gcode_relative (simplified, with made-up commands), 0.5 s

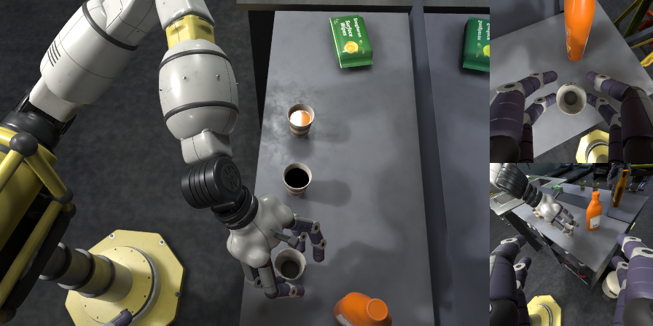R 625 -93 297, 42 77 -49, 84 -53 -12, 202, tips 29 -117 235, 29 116 235, -29 116 235, -29 -116 235. L 786 215 105, 56 -11 -82, -20 -98 0, 64, tips 29 45 234, 29 -45 235, -29 -45 234, -29 46 235. Camera 804 52 1015, -23 37 -90, 93 37 -9

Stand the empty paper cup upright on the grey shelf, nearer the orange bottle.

T1 G91 G1 X0.1 Y0.2 Z0.0
T2 G91 G1 X0.0 Y0.4 Z-1.2 A0.0 B0.0 C0.0 S78.2
T2 M100 (thumb) 0.0 9.3 0.0
T2 M100 (index) 0.0 -9.1 -0.1
T2 M100 (middle) 0.0 -10.7 0.8
T2 M100 (ring) 0.0 9.6 -0.6
